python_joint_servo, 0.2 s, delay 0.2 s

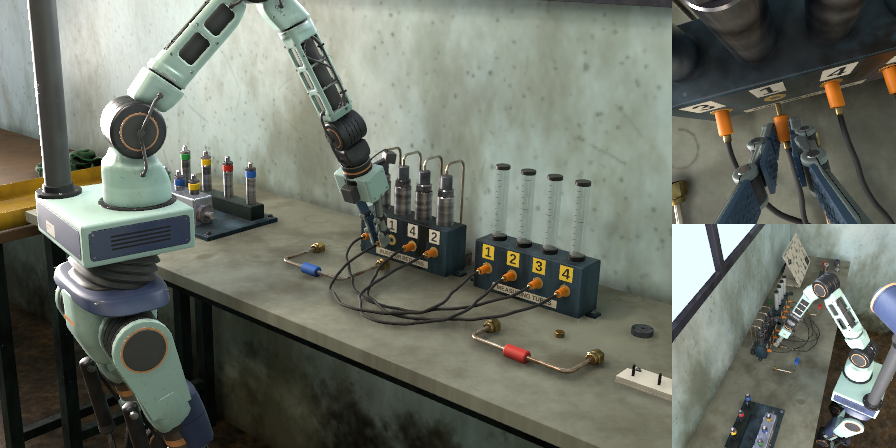R joints 10 37 -8 118 75 16 -99, 547 -99 69, 40 8 -91, 21 -98 0, 13. Torso joints 431. Base. Camera -617 -1612 700, 54 78 -30, 82 -57 1
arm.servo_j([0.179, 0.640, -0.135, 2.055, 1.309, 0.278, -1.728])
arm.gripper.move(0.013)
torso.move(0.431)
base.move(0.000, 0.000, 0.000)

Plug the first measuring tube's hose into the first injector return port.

arm.servo_j([0.122, 0.674, -0.176, 1.986, 1.241, 0.305, -1.615])
arm.gripper.move(0.000)
